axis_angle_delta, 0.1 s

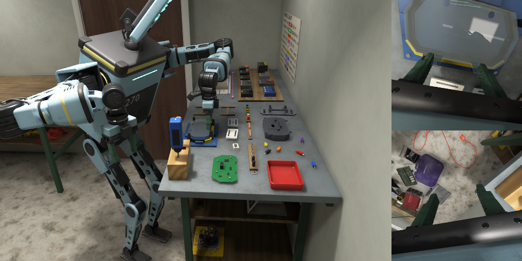R 352 -376 144, 1 0 -100, 17 99 0, 70. L 417 113 66, 0 0 -100, -39 92 0, 81. Base. Camera 1018 -986 650, -47 76 -44, 86 51 -4

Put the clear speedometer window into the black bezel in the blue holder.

right position: 0.0 0.0 0.0
left position: 0.0 0.0 -0.6; gripper: 7.1
base: 0.0 0.0 0.0
